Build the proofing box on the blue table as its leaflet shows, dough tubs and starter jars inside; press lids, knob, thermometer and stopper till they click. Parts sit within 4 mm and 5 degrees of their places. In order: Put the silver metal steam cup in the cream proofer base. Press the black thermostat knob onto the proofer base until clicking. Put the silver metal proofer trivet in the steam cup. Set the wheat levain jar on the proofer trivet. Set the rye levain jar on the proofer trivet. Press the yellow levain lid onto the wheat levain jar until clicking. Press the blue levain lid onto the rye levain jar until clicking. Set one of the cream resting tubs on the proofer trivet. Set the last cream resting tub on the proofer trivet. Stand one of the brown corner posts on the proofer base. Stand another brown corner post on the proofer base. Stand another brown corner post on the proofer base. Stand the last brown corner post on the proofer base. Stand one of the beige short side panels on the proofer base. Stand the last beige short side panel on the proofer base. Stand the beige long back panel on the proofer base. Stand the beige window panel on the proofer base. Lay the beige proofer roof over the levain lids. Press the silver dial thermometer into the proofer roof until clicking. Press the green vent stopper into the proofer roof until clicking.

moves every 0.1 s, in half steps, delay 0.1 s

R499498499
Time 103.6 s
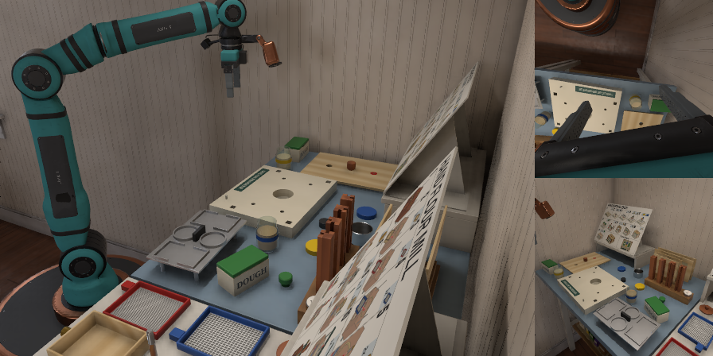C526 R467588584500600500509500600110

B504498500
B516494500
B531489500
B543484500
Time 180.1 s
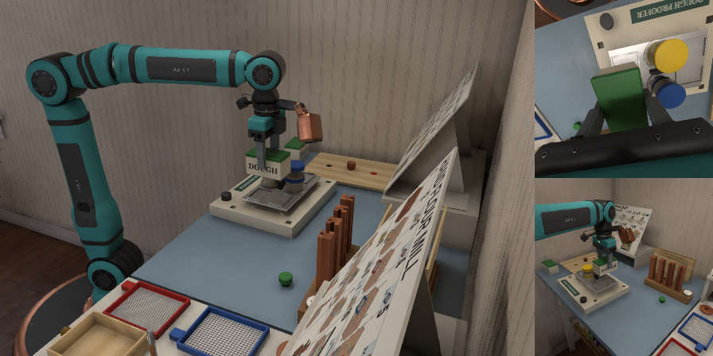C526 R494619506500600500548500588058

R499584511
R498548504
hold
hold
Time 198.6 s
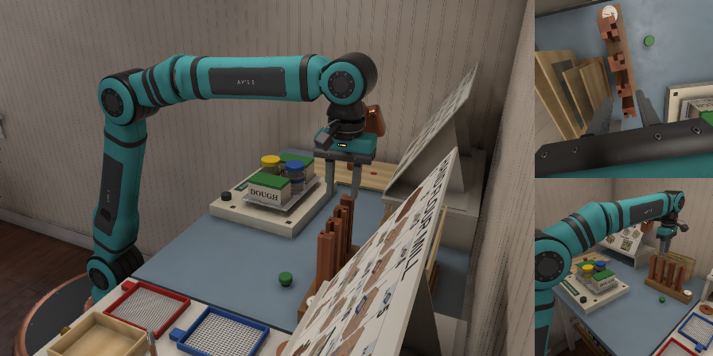C526 R532606443500600500408500539039

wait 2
R497512503499502499500
R497530503
R499556501
R499574501500502500500
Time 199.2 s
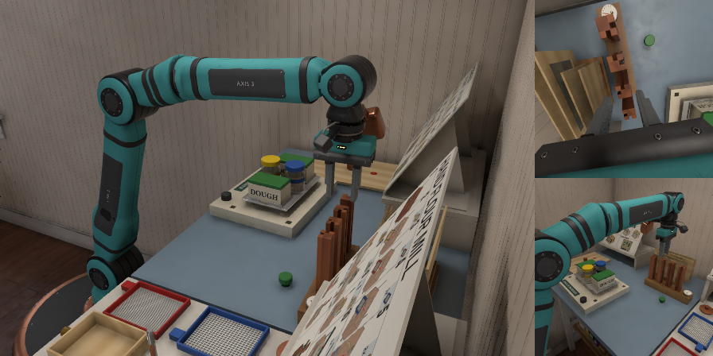C526 R532608443500600500408500540039

R499580501
R497574503
R497554503
R497538503
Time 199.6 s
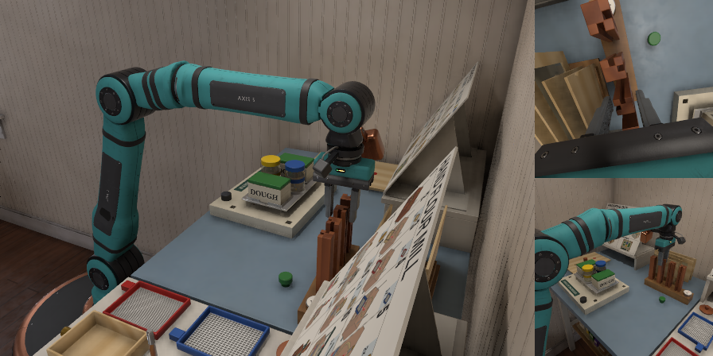C526 R532621443500600500409500540039

hold
R499508501
hold
R499498501500500500461
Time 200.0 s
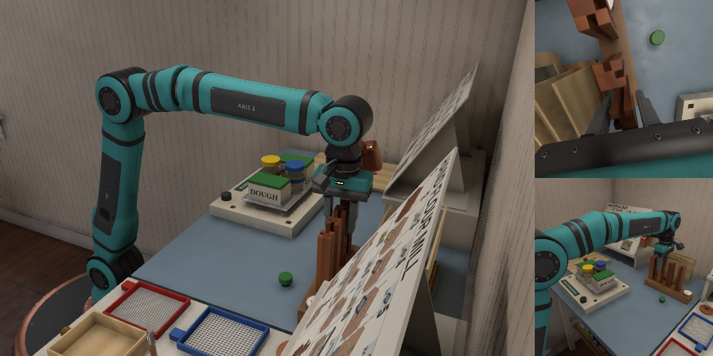C526 R532626443500600500409500540039

hold
hold
hold
R497496503
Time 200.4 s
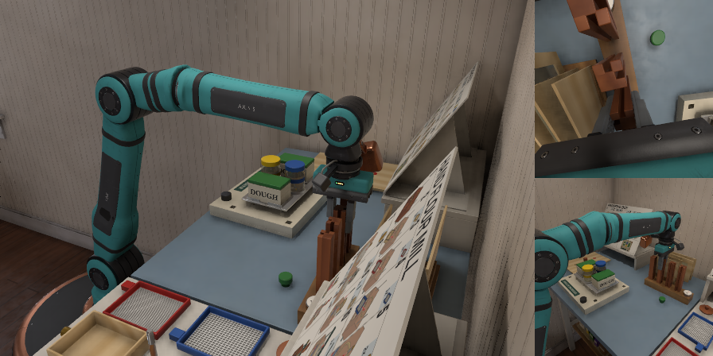C526 R532626443500600500409500540026

R497486503
R497472503
R500450503
R500434503
R499434501
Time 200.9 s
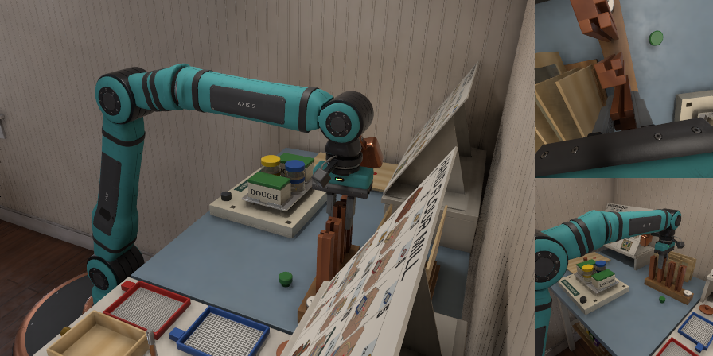C526 R532621443500600500409500540026

R497446503
R497466503
hold
hold
